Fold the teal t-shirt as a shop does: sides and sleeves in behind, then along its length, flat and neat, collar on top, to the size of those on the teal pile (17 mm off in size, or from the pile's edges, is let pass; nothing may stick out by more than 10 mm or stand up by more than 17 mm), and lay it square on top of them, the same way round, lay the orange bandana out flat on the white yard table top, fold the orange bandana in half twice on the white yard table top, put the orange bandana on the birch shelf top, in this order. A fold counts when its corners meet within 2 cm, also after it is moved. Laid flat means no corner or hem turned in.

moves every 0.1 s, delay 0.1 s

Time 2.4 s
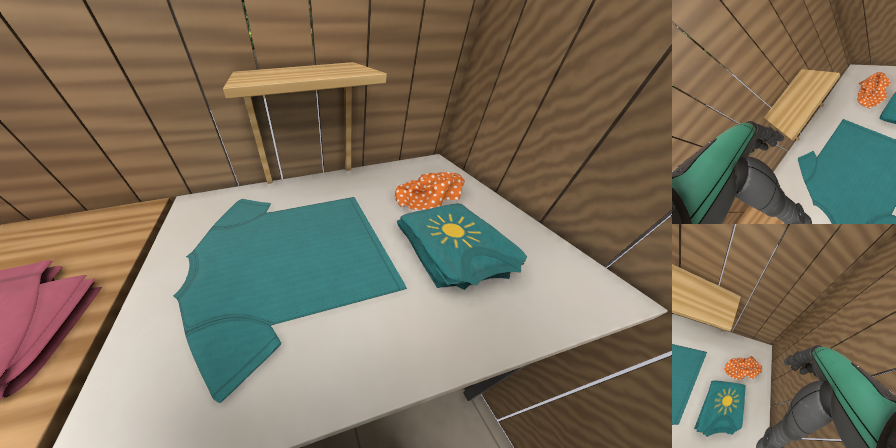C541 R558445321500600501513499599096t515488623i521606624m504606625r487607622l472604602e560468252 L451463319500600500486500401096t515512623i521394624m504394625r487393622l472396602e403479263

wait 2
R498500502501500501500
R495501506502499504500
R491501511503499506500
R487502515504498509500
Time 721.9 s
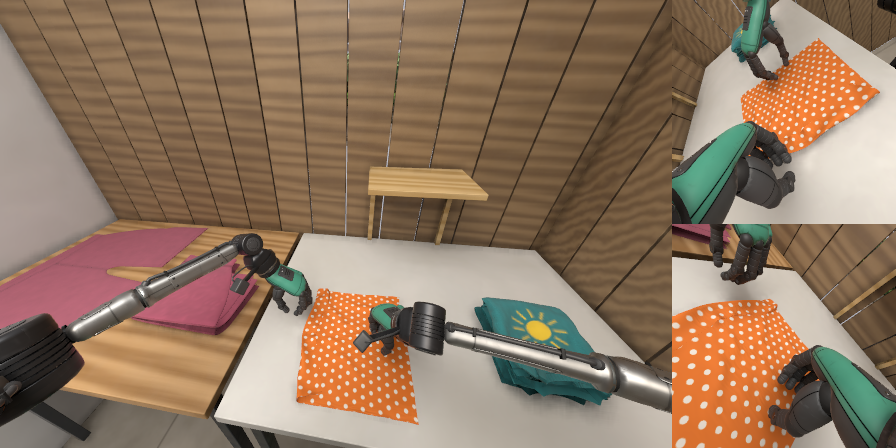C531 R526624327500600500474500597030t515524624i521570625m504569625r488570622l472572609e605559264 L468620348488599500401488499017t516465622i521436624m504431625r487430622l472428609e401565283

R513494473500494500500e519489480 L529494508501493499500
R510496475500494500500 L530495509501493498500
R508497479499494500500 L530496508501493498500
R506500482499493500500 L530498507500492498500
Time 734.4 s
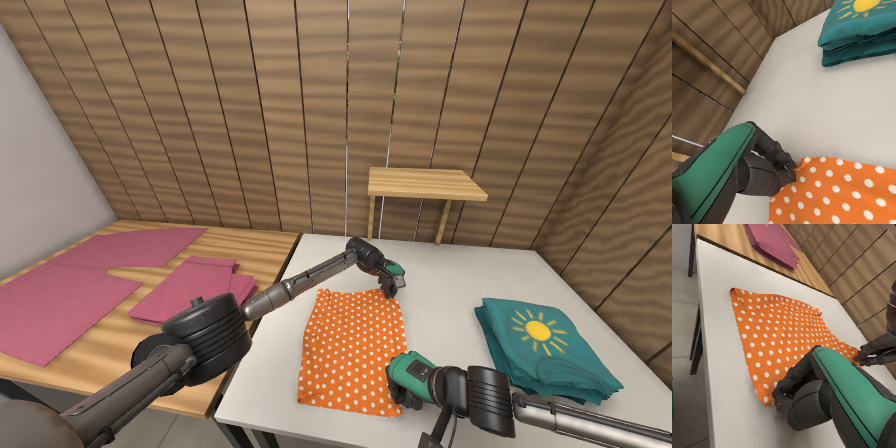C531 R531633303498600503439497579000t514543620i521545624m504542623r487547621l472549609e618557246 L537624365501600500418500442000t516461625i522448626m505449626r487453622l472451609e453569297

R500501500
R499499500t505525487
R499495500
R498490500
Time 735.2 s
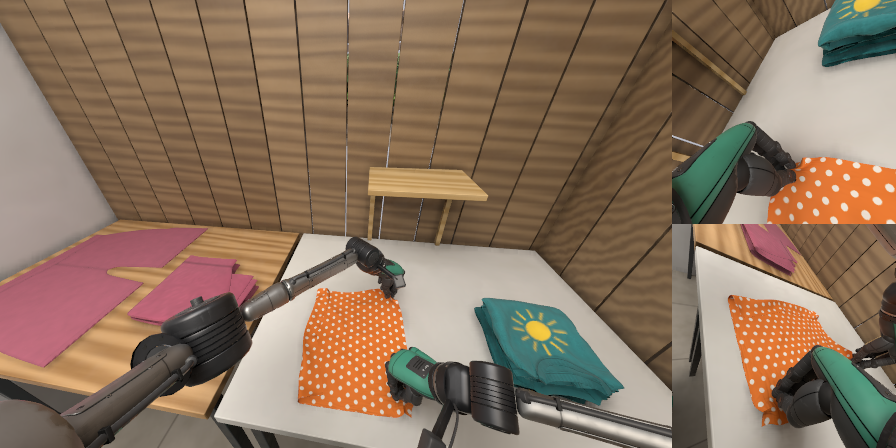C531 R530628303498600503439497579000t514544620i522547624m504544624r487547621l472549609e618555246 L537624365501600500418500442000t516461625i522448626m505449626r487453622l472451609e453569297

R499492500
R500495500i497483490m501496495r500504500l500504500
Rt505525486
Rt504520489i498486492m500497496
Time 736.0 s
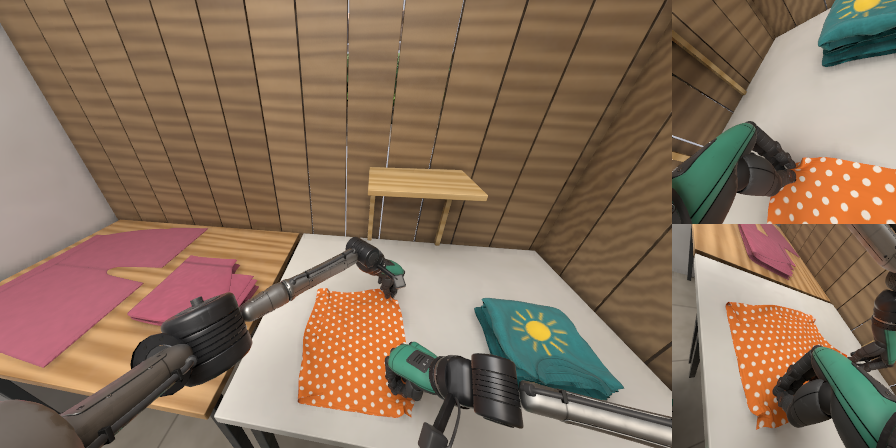C531 R530624303498600503439497579000t514545620i521550625m504547623r487551621l472553609e619553246 L537624365501600500418500442000t516461625i522448626m505449626r487453622l472451609e453569297

R503501494500490499500t499479503i501518502m498520504r500513500l499514500
R504501493499486499500t499478503i500521502m499521502r500517500l501515500
R504502493499484499500t500485502i500515500r500511499
R504502493499484499500t500494501i499507499m501506499r500507500l501507499
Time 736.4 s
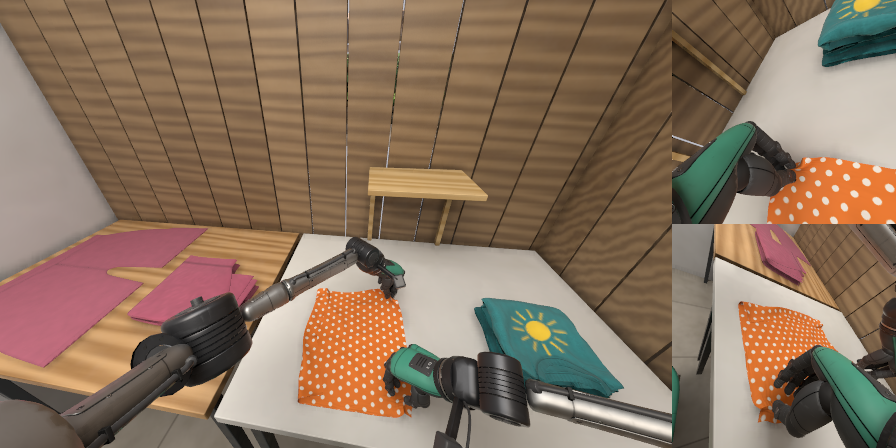C531 R531625301499600502429498571022t514528622i523565627m502565627r487564622l471566610e620551245 L537624365501600500418500442000t516461625i522448626m505449626r487453622l472451609e453569297

R503503494499485499500t501499501i499502499
R503502496499485499500l500502500
R502503498499486500500i499500500
R501504499500489500500i500499500
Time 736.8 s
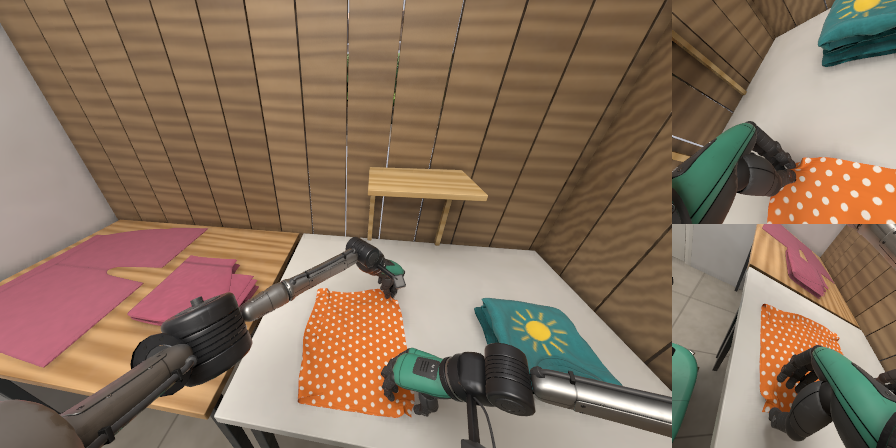C531 R532626299500600501416499554034t514522623i522572626m503571626r487571622l472573609e620547246 L537624365501600500418500442000t516461625i522448626m505449626r487453622l472451609e453569297

R500505499500494500500i500499500
R500506499t501501501i500499499m501499499
R500508499i499499499
R500509499
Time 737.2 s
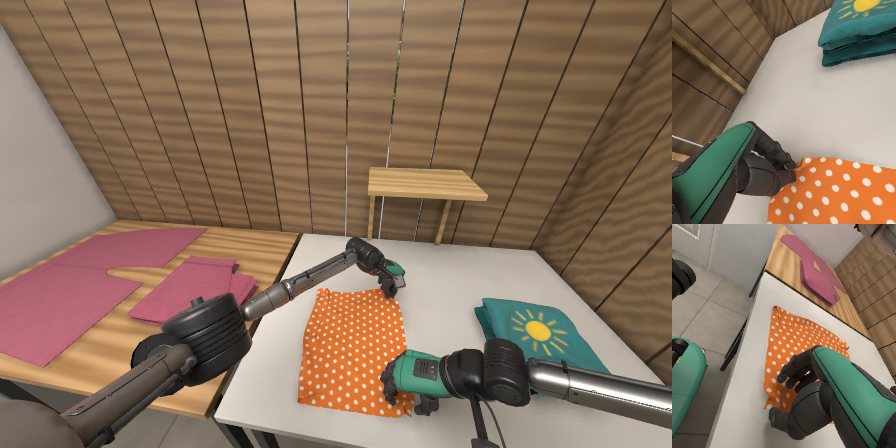C531 R533628299500600500411500545033t514522624i522571626m504571626r487571622l472573609e620547247 L537624365501600500418500442000t516461625i522448626m505449626r487453622l472451609e453569297

R500509500
R500507500
R500506500
R500504500
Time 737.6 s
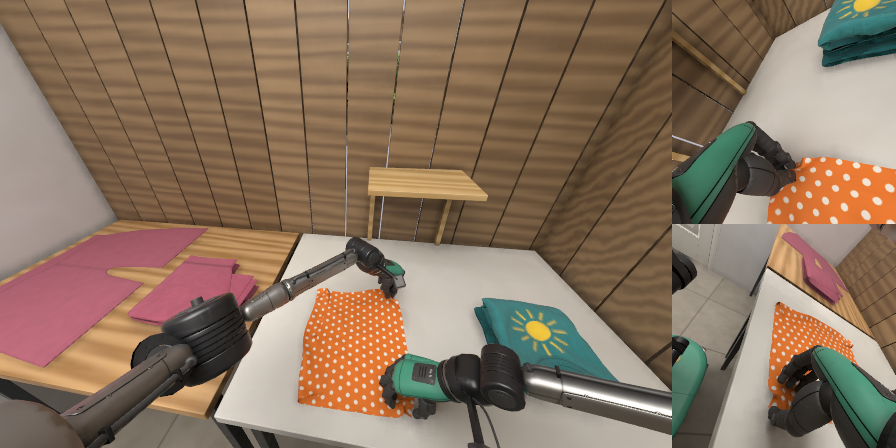C531 R533631299500600500411500545032t515523625i521570625m504570625r487571622l472573609e619548248 L537624365501600500418500442000t516461625i522448626m505449626r487453622l472451609e453569297

R500503500
hold
hold
Rt500505500i500497500m500497500r500495500l500496500
Ri500496500m500496500r500494500l500495500
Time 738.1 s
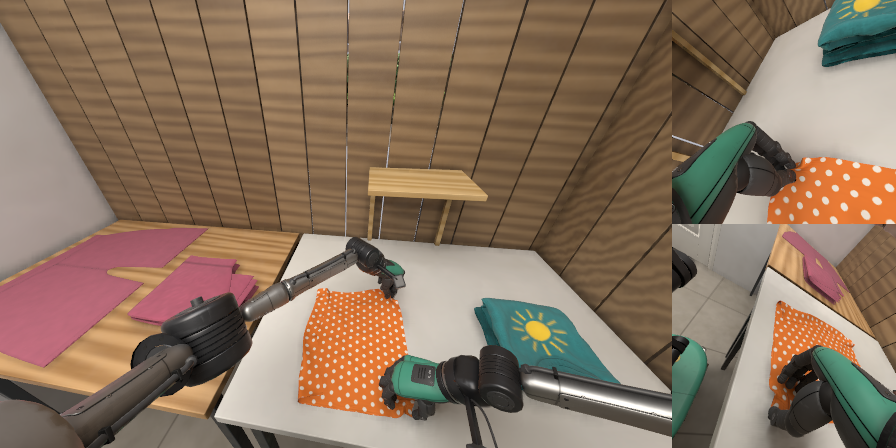C531 R533632299500600500411500545032t515523625i521570625m504570625r487571622l472573609e619549249 L537624365501600500418500442000t516461625i522448626m505449626r487453622l472451609e453569297

Rt500506500i500496500m500496500r500494500l500495500
Rt500507499i500496500m500496500r500494500l500495500
R500502500t500507499i500496500m500496500r500494500l500494500
Rt500507499i500496500m500496500r500494500l500494500
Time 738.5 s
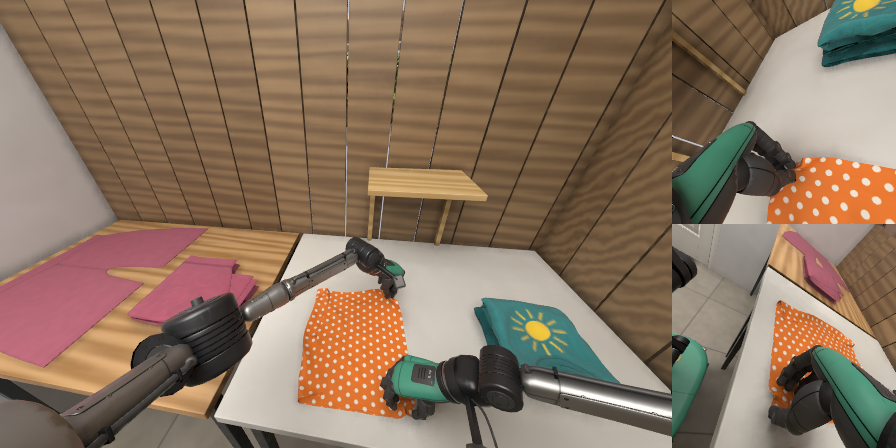C531 R533632299500600500411500545026t515525625i521566625m504566625r487564622l472567609e619549249 L537624365501600500418500442000t516461625i522448626m505449626r487453622l472451609e453569297

Rt500506500i500496500m500496500r500494500l500494500
Ri500496500m500496500r500494500l500494500
Rt500505500i500496500m500496500r500494500l500494500
Rt500506499i500495500m500496500r500494500l500494500
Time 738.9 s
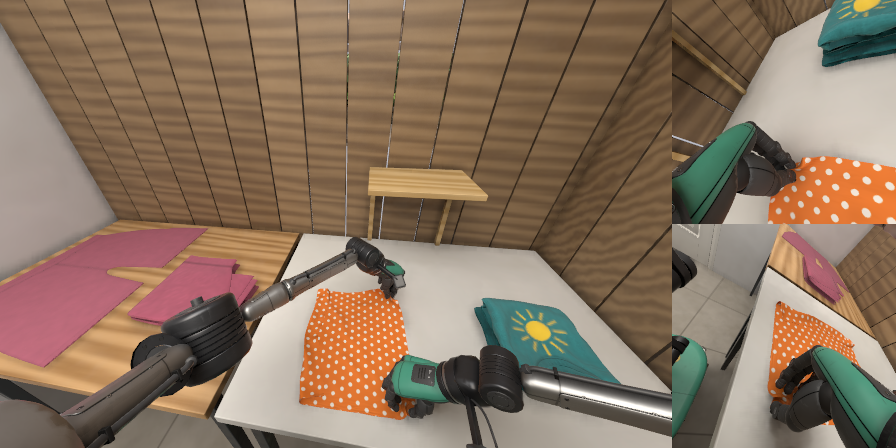C531 R533632299500600500411500545016t515530625i521561625m504561625r487556622l472560610e619549248 L537624365501600500418500442000t516461625i522448626m505449626r487453622l472451609e453569297

Rt500507499i500495500m500495500r500494500l501494500
Rt500507499i500495500m500495500r500495499l501494500
Rt500505500i500495500m500495500l500495500
Rt500504500i500495500m500495500
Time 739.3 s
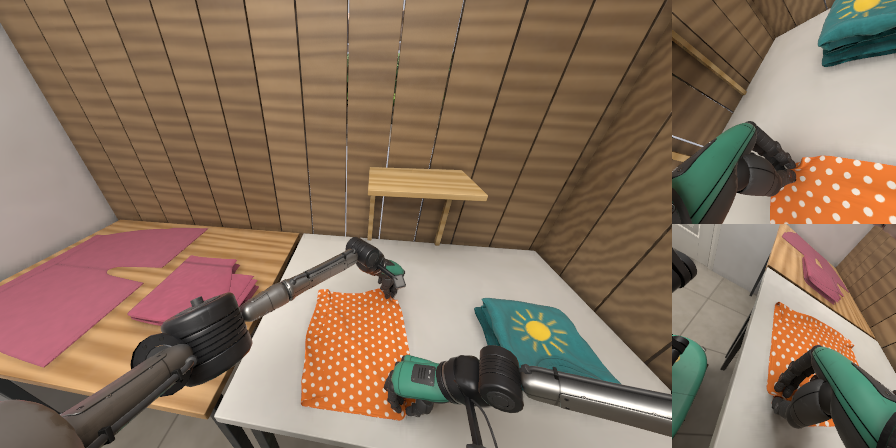C531 R532632299500600500411500545004t515536624i521555625m504555625r487549622l472552610e619549248 L537624365501600500418500442000t516461625i522448626m505449626r487453622l472451609e453569297

Rt500504500i500494499m500495500
Rt500505500i500494499m500495500
Rt500506500m500495500
Rt501513496i499492497m500496498
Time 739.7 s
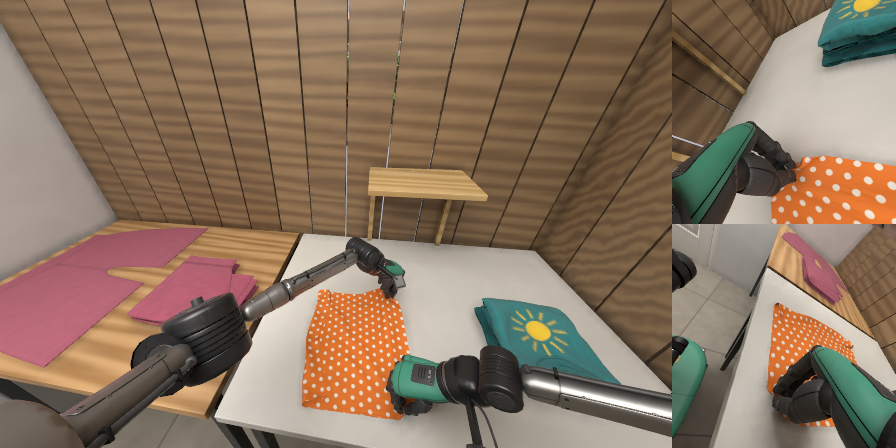C531 R532632299499600500411499545000t515538625i521552626m504550626r487547621l472549610e619549248 L537624365501600500418500442000t516461625i522448626m505449626r487453622l472451609e453569297

Rt503528487i498484493m500492495
Rt505541478i497477489m501488493
Rt506541477i496477488
Ri494479489r500500501
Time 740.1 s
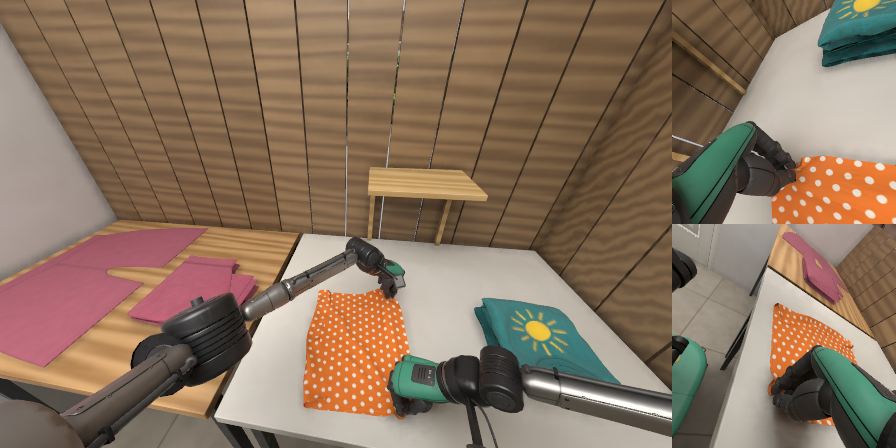C531 R532632299500600500411499545000t515542624i525549625m503549625r487547621l472549610e619549248 L537624365501600500418500442000t516461625i522448626m505449626r487453622l472451609e453569297

R501502499t506537479i495478489m502488494
hold
R502502499
hold
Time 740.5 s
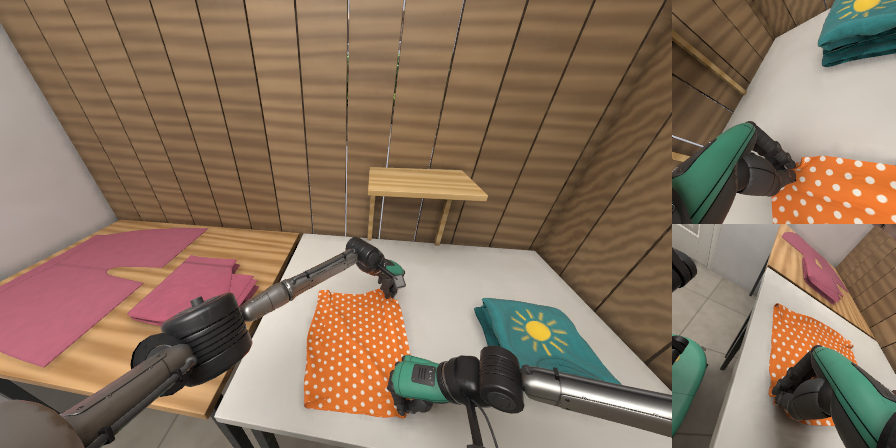C531 R533632299500600501411499545000t514543624i522549625m504549626r487546622l472549610e619549248 L537624365501600500418500442000t516461625i522448626m505449626r487453622l472451609e453569297

L500500500
R502502499
hold
hold
hold
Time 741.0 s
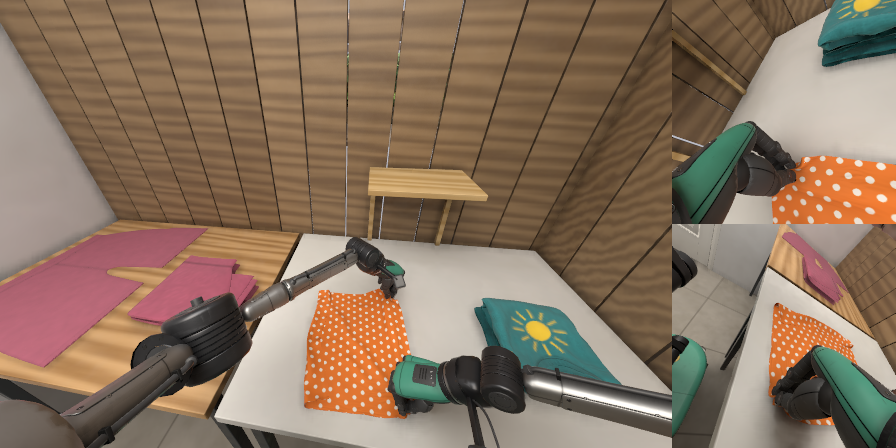C531 R533632299500600501411499545000t514543624i522549625m505550626r487547622l472549610e619549248 L537624365501600500418500442000t516461625i522448626m505449626r487453622l472451609e453569297

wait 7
R501499499e500496502
R500496499
R498491499i496478489
R497488500
R497487500
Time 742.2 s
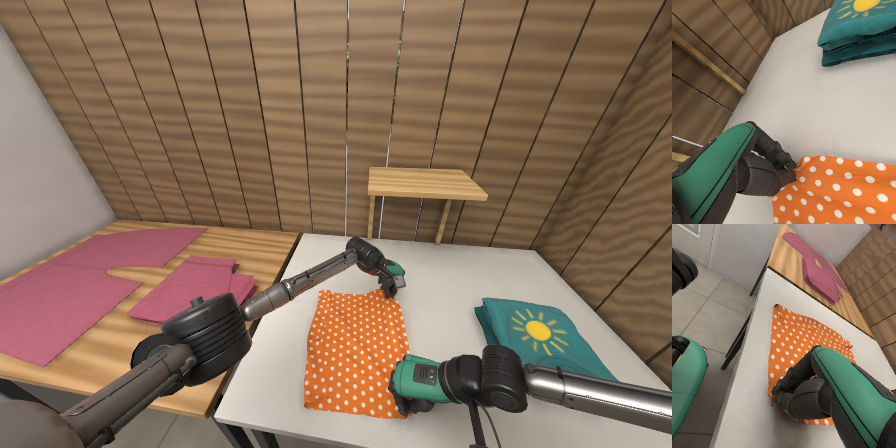C531 R533630298500600500411500545000t514543624i522549625m505550626r487547622l472549610e619547248 L537624364501600500418500442000t516461625i522448626m505449626r487453622l472451609e453569297

R497488500
R497489500
R498491501
hold
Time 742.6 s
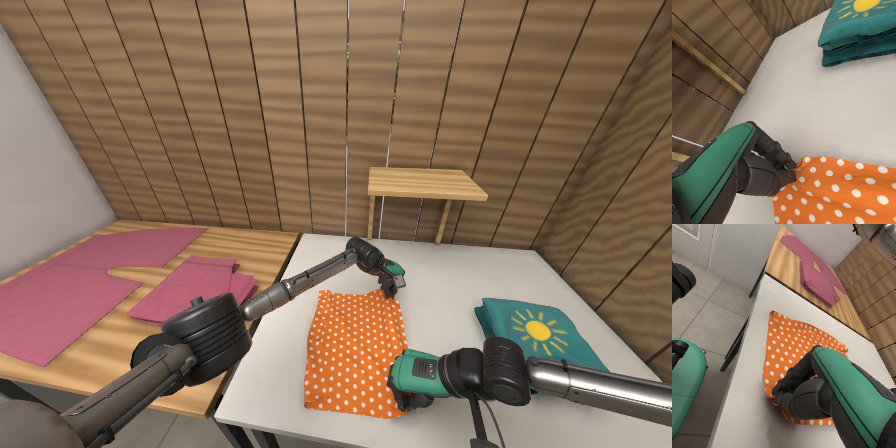C531 R532626298500600500411500545000t514543624i522548625m505550626r487547622l472549610e620546248 L537624365501600500418500442000t516461625i522448626m505449626r487453622l472451609e453569297

R499498500
hold
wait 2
R499497500 L499497500
R498494500 L497494500
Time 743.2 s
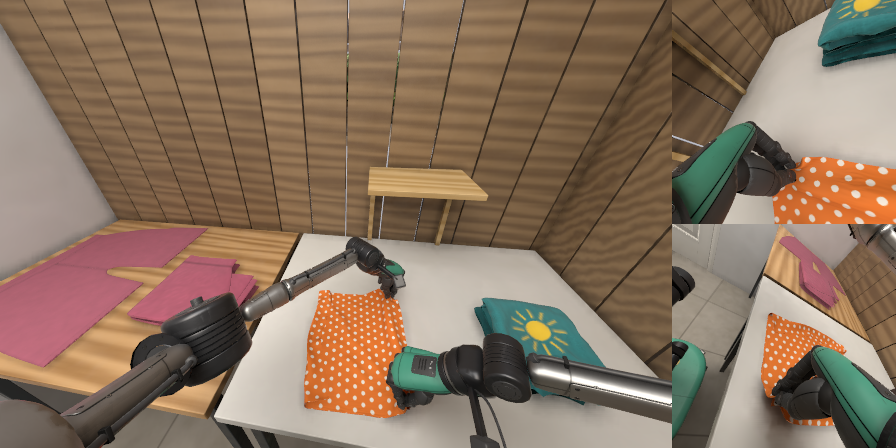C531 R531624298500600500411500545000t514543624i522548625m505550626r487547622l472549610e620545248 L537624365501600500418500442000t516461625i522448626m505449626r487453622l472451609e453569297

R496490500 L496490501500501500500
R495488500 L494488501
R493485501 L493485501500501500500
R492482502 L492483501500501500500
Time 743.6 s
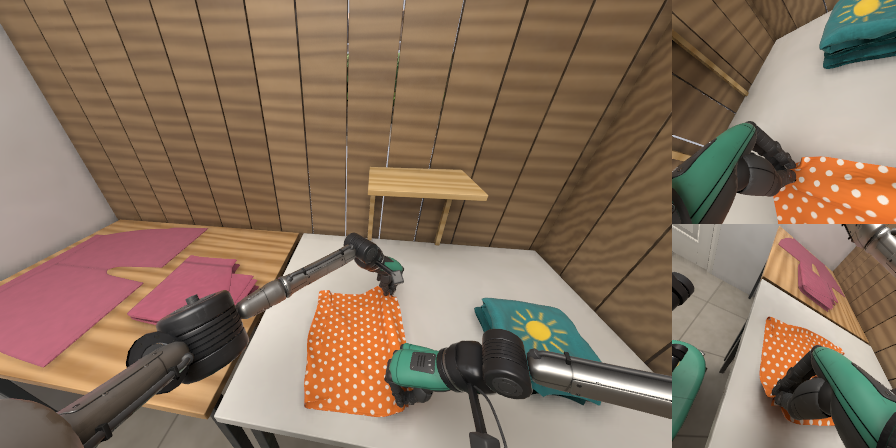C531 R530621298500600500411500545000t514543624i522548625m505550626r487547622l472549610e620544248 L536620365501600500418501443000t516461625i522448626m505449626r487453622l472451609e451569297

R490479502 L490480501500502500500
R488478502 L488478501
R487476502 L486477502500502500500
R486476502 L485476502
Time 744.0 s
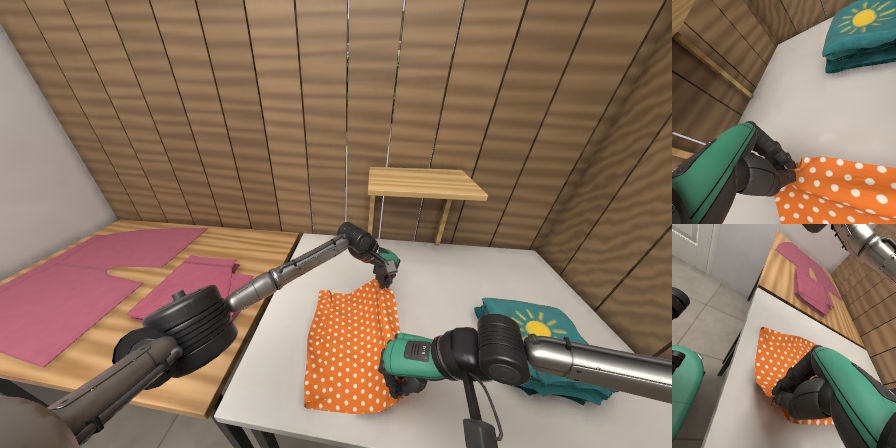C531 R526613299500600500411500545000t514543624i522549625m505550626r487547622l472549610e619543250 L532613365501600500417501444000t516461625i522448626m505449626r487453622l472451609e446567298

R485476502500501500500e493490513 L484476502499502500500
R484477502 L484476502499502500500
R483477502 L483477502500502501500
R483478503 L483478502500502501500
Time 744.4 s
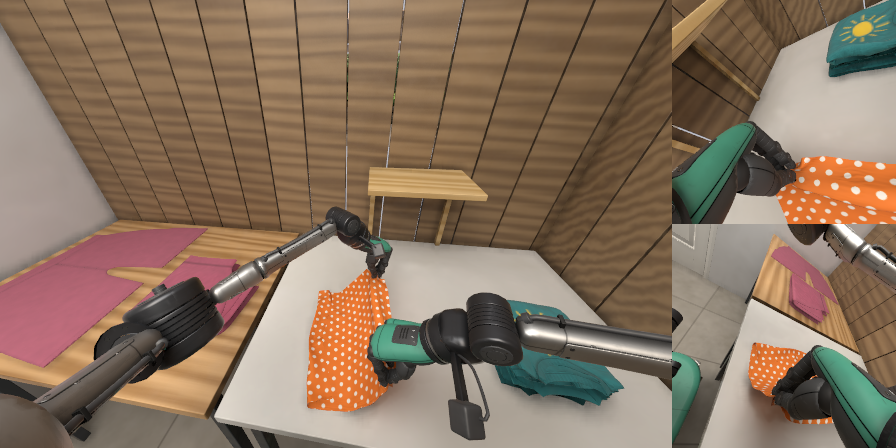C531 R520604300500600500411500546000t514543624i522549625m505550626r487547622l472549610e617539255 L525603366501600500415501447000t516461625i522448626m505449626r487453622l472451609e441564300

R481478503 L482478503500502500500
R480478503 L480479503499502500500e485490503
R479479503500501500500 L479480503499502500500
R479480504 L479480503500502500500
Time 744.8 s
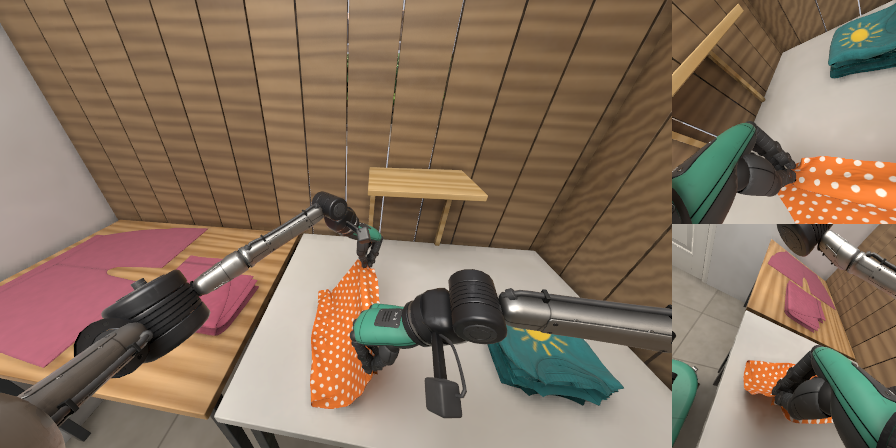C531 R513595301500600500411500546000t514543624i522549625m505550626r487547622l472549610e613537261 L518595367500600500414500449000t516461625i522448626m505449626r487453622l472451609e435561300

R479481503 L479481503500502500500
R478481503 L479480503500502500500
R478481503 L479480503500502500500
R478480504e481487517 L478481503500502501500
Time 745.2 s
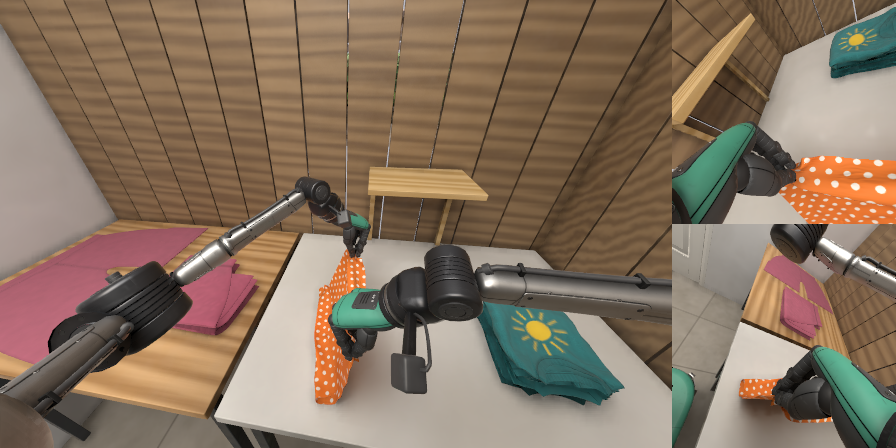C531 R504587302500600500411500546000t514543624i522549625m505550626r487547622l472549610e607534268 L509587368500600500413500451000t516461625i522448626m505449626r487453622l472451609e429558301

R478481503500501500500 L478481503499502501500
R478482503 L478481503499502500500
R479483503 L480482503500502500500
R480484503 L481484503500502500500
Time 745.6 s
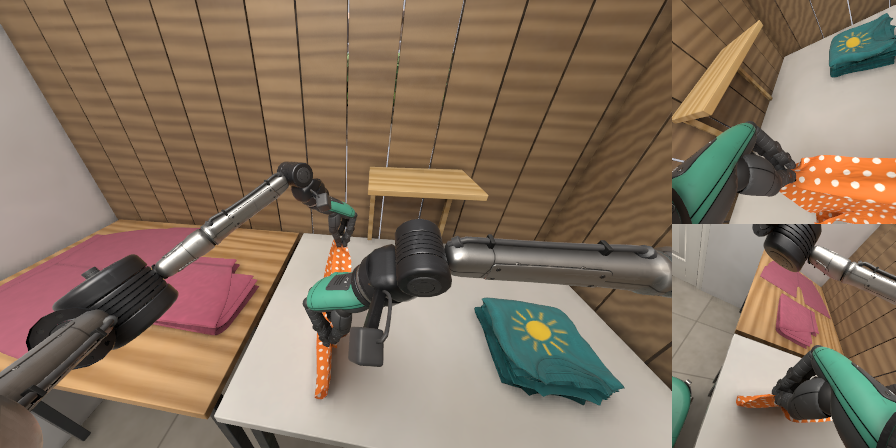C531 R495579304500600500412500547000t514543624i522549625m505550626r487547622l472549610e599529275 L501579369500600500411500454000t516461625i522448626m505449626r487453622l472451609e425555300

R481485503 L482485502
R483487502 L484487502500501500500
R486490502 L486489502
R488491501 L489490502500501500500
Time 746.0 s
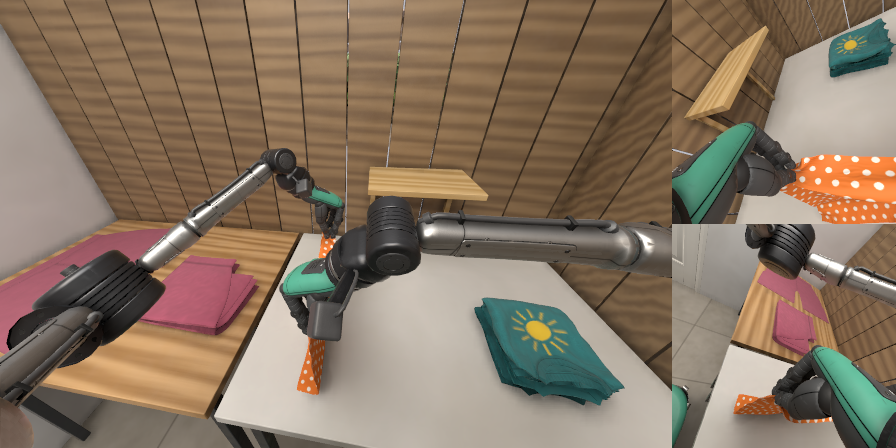C531 R487573305500600500412500547000t514543624i522549625m505550626r487547622l472549610e592526279 L493573370500600500410500456000t516461625i522448626m505449626r487453622l472451609e421553300

R491493501 L491492501
R494495501 L494495500
R497498501 L496498500
R499499500500501500500 L499499500500501501500
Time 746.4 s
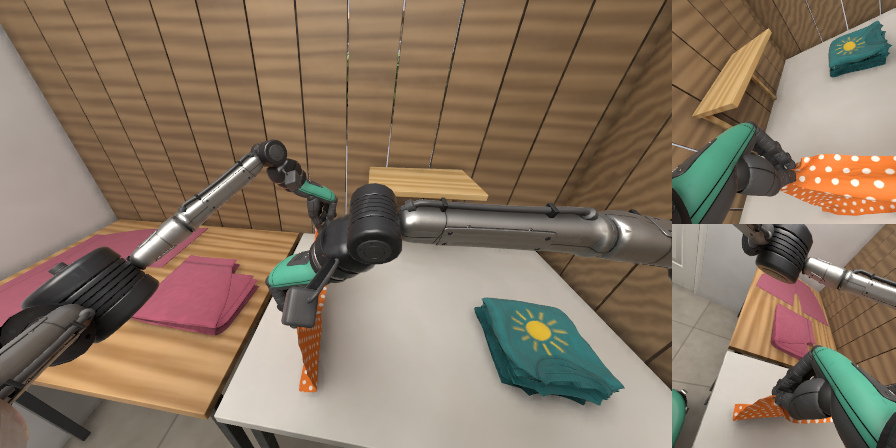C531 R483570305500600500412500547000t514543624i522549625m505550626r487547622l472549610e589525281 L489570371500600500410500456000t516461625i522448626m505449626r487453622l472451609e420551300

hold
hold
hold
hold
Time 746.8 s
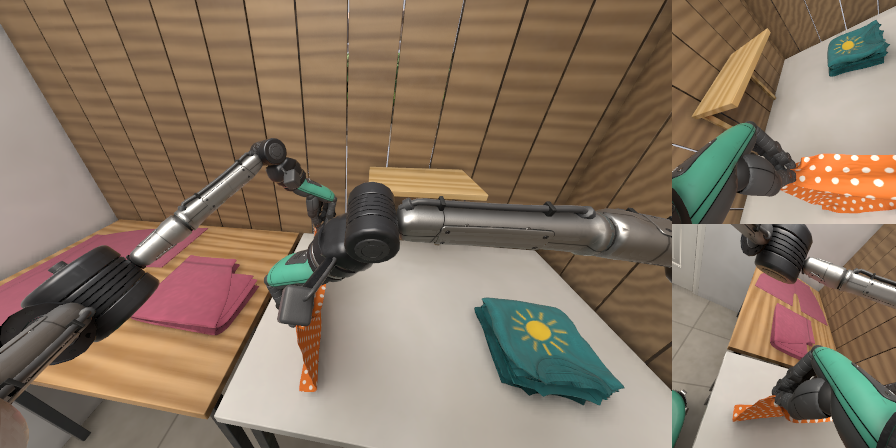C531 R483570305500600500412500548000t514543624i522549625m505550626r487547622l472549610e588525282 L489570371499600500410499457000t516461625i522448626m505449626r487453622l472451609e420551300

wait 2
R500498498500499500500 L500499498
R500497496500498500500 L499498496500499499500
R499496494500497500500 L499496493
R499496492500496500500 L499495491
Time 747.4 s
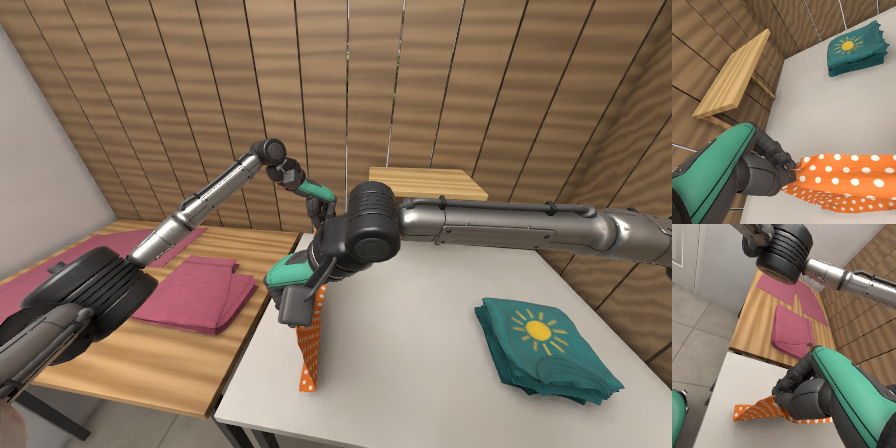C531 R483570305500600500412500547000t514543624i522549625m505550626r487547622l472549610e588525281 L489570370500600500410500457000t516461625i522448626m505449626r487453622l472451609e419551300

R499495489500494500500 L500495489
R500495488500493500500 L500495488500499500500
R501495488500493500500e503498498 L501496488500499499500
R502496489500492500500e502498498 L502496488501499499500
